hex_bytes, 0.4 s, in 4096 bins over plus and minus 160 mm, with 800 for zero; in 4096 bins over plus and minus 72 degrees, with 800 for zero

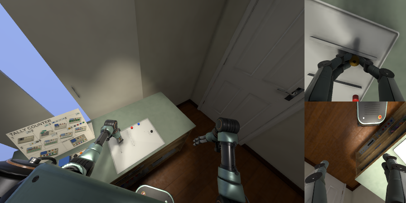R 346 651 246, 0 100 0, -97 0 23, 126, tips 0 -75 146, 12 74 147, -12 74 147. L -290 861 377, 0 100 0, -74 0 68, 16, tips 0 17 145, 12 -16 146, -12 -17 147. Base. Head 14 46. Camera 1664, 0 72 69, 100 0 0

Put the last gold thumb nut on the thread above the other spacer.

8008008008008008000008008008008008008008008008008037FF621800800800FD78008008008008117FF80080E7FB800800800800800
